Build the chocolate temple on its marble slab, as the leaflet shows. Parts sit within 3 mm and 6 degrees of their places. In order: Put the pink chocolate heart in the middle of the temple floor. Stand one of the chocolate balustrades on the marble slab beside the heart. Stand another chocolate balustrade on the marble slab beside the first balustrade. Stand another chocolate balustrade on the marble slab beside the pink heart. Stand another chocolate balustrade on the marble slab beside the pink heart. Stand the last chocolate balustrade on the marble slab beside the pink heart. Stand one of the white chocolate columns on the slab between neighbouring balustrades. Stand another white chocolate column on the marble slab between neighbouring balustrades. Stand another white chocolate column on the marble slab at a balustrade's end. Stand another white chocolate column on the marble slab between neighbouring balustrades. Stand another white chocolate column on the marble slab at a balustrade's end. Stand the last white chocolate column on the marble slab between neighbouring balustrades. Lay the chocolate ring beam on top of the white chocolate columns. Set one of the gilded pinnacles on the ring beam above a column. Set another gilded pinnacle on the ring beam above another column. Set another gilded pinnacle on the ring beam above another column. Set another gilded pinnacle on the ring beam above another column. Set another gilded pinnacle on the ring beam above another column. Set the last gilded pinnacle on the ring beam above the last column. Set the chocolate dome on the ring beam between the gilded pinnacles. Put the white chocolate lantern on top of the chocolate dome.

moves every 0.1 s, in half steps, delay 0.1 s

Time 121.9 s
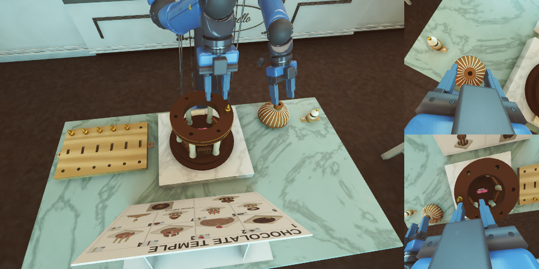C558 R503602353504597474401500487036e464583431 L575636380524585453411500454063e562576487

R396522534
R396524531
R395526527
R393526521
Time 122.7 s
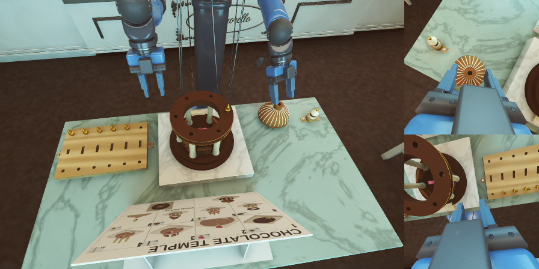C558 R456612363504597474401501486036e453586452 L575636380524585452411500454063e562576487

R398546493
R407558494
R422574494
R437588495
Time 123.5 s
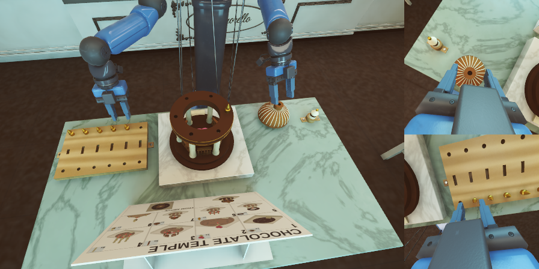C558 R426645361504597475401501487036e453586450 L575636380525585453411500454063e562576487

R499560498
R500538500
R500518500
R500506500
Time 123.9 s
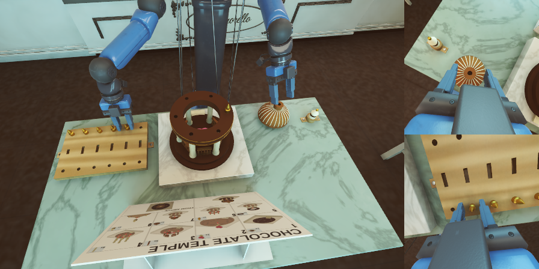C558 R426657361504597475401500487036e453586448 L575636380525585453411500454063e562576487

hold
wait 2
R500500500500500500474
hold
hold
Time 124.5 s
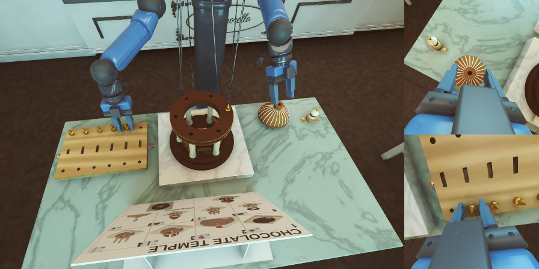C558 R426657360504597474401500487031e453586448 L575636380525585453411500454063e562576487

hold
hold
hold
R500492500
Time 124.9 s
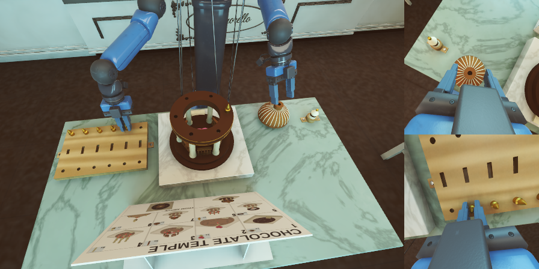C558 R426657360504597474401500487015e453586448 L575636380525585453411500454063e562576487

R500480500
R500462500
R503442500
R510422497
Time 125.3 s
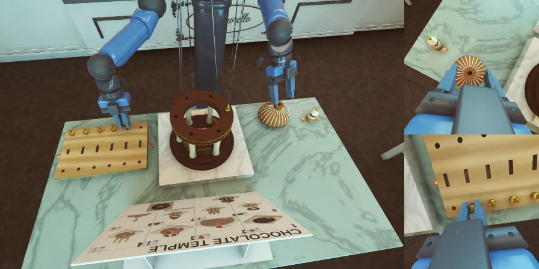C558 R426649360503597474401500487015e453586450 L575636380525585453411500454063e562576487

R519408492
R531404487
R543406483
R553414480
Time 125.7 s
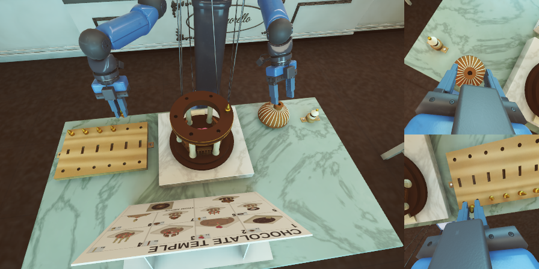C558 R434626358503597474401500487015e453586449 L575636380525585453411500454063e562576487

R565422475
R574432470
R581440467
R587448467
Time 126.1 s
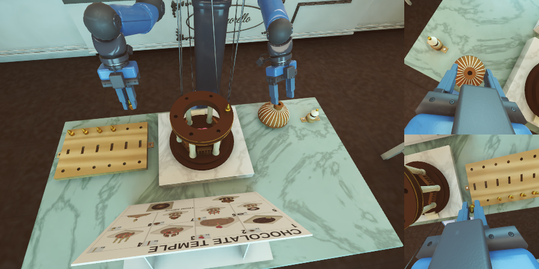C558 R450612352503597474401500487015e453585442 L575636380525585453411500454063e562576487

R591456466
R593464465
R594470464
R596474465
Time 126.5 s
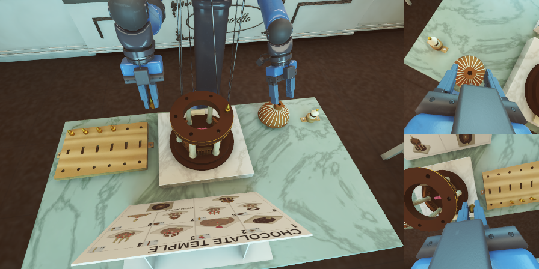C558 R471604344503597474401500487015e456584431 L575636380525585453411500454063e562576487

R597478464
R597480464
R597480464
R596484463
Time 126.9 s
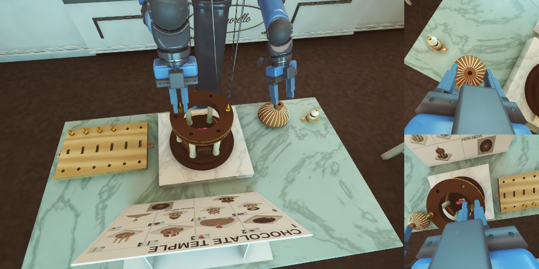C558 R490600337503597475401500487015e464580419 L575636380525585453411500454063e562576487

R597492464
R586508469
R566528477
R541538484
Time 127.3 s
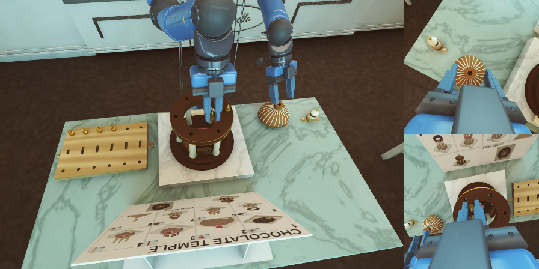C558 R510604330503597475401500487015e473575411 L575636380525585453411500454063e562576487

R518536493
R502524499
hold
R498502501
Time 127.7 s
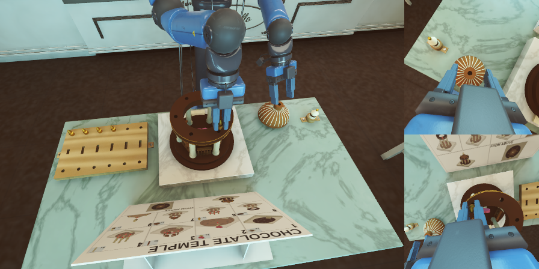C558 R511608330504597474401500487015e473575412 L574636380525585453411500454063e562576487

hold
R500502500
hold
hold
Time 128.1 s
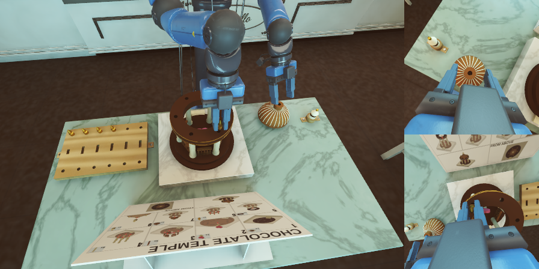C558 R511608330504597474401500487015e473575412 L575636380525585453411500454063e562576487

hold
R498506501
R500514500
R500516500
R500516500497500500500
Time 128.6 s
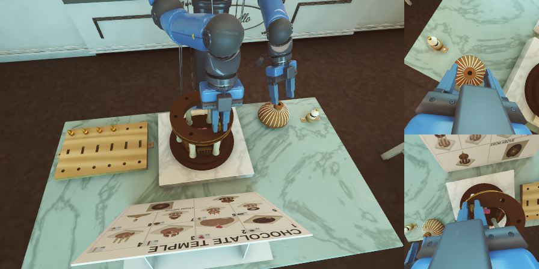C558 R511611330504597474401500487015e473576413 L575636380525585453411500454063e562576487

R500516500
R500514500
hold
R500502500
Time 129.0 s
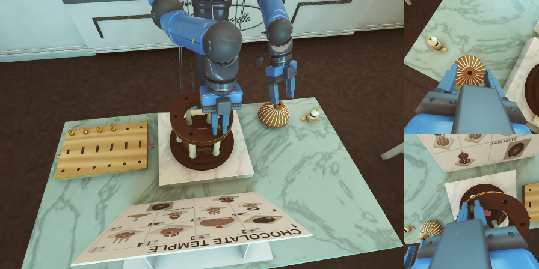C558 R511613330504596473401500487015e472576414 L575636380525585453411500454063e562576487

hold
hold
R500502500500500500521
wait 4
R500498500
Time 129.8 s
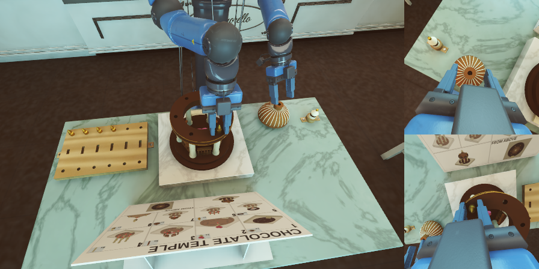C558 R511614330504596473401500487036e472576414 L575636380525585453411500454063e562576487

hold
hold
hold
R500486500
R498472501
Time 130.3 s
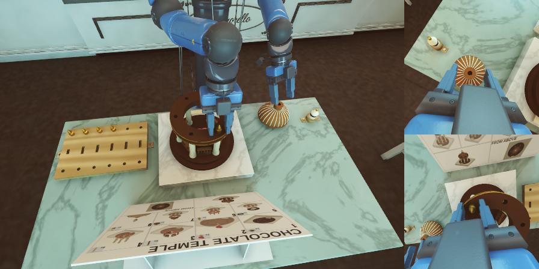C558 R511612330504596473401500487036e472576414 L575636380525585453411500454063e562576487

R490454503
R475446508
R446458516
R417480524
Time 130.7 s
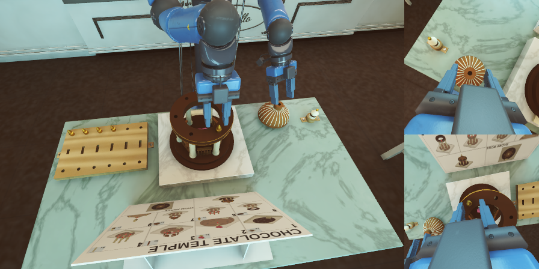C558 R505602331504596473401500487036e470577414 L575636380524585453411500454063e562576487

R402500532
R399514531
R399520531498500501500
R400520530
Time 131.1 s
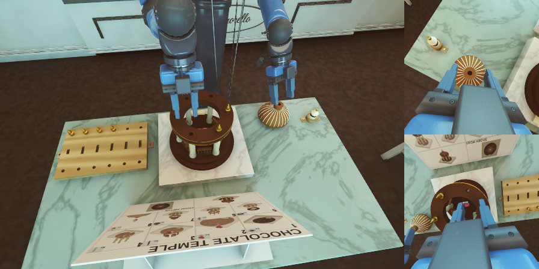C558 R483604338504596472401500487036e461582424 L574636380525585453411500454063e562576487

R402520529498500501500
R402522529
R400522530
R400520530497500500500
